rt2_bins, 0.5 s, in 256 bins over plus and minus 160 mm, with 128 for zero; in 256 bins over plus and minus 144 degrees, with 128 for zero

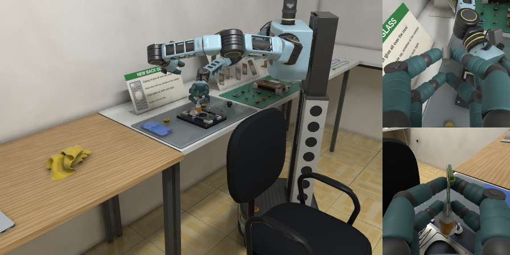R 445 228 119, 0 98 -17, 100 0 0, 0, tips 18 -4 129, 19 9 129, -19 12 129, -19 -10 129. L 553 172 240, -24 -84 -48, -94 33 -11, 10, tips 18 13 130, 19 -13 130, -19 -6 131, -19 5 131. Base. Camera 301 1733 685, 11 -90 -43, -99 -12 0

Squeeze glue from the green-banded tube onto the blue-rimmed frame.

0 134 124 128 128 128 128 255 128 128 128 128 128 128 128 128 128 128 128 128 128 128 128 128 128 128 255 128 128 128 128 128 128 128 128 128 128 128 128 128 128 128
